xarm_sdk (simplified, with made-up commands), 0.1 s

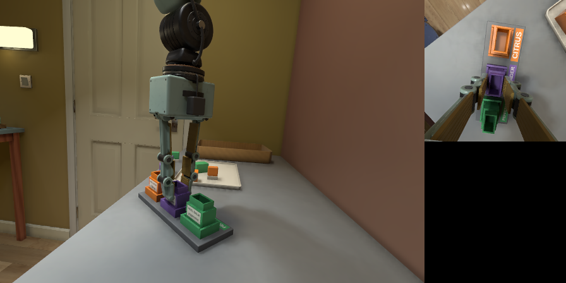R 699 -16 72, 0 1 -100, 100 -3 0, 34. Base. Camera 441 -385 252, 69 71 -15, 72 -69 8
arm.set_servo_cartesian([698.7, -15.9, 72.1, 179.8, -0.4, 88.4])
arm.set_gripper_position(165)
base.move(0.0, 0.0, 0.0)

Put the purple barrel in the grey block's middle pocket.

arm.set_servo_cartesian([699.1, -15.9, 68.1, 180.0, 0.0, 88.4])
arm.set_gripper_position(122)
